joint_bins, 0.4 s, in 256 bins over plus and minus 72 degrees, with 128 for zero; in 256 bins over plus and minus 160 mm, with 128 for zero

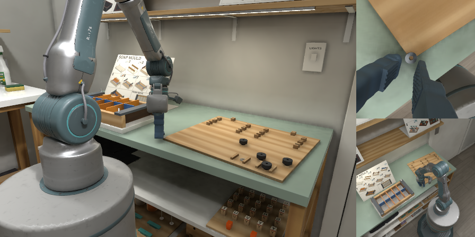R joints 14 14 133 -10 45 -117, 342 -108 22, -21 -8 -97, -91 -35 23, 23. Torso joints 104. Base. Camera -437 -474 359, 89 34 -30, 35 -94 1

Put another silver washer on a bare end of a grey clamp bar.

129 130 128 128 126 128 65 128 128 128 128
